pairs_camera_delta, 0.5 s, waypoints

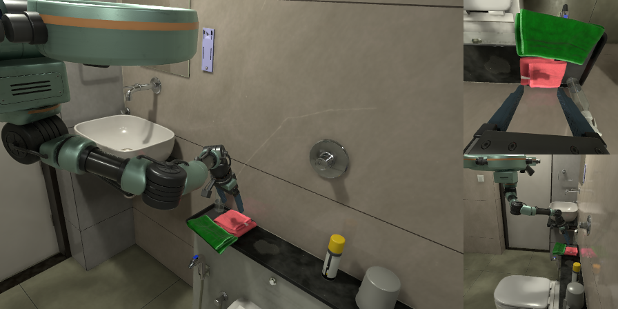R 2 174 1085, 22 71 67, -73 -33 59, 70. Camera 1293, 7 -91 -42

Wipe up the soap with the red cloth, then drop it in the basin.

position x=+5 y=+51 z=+46 rotation rx=+0.1 ry=-1.2 rz=-0.5
